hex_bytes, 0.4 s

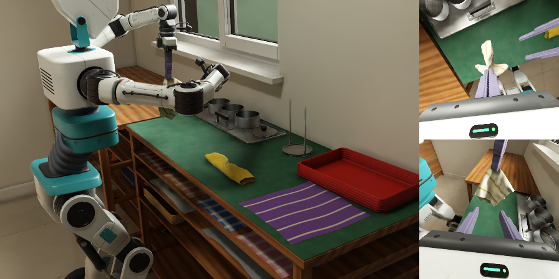R -112 520 1823, -48 54 69, 82 0 57, 60. L -193 446 1941, -6 100 0, 27 2 -96, 2. Base. Camera 702, -2 35 94, 100 5 0

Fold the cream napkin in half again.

8288668378F97E07588D77CA81D80485D779A45F6C800800800
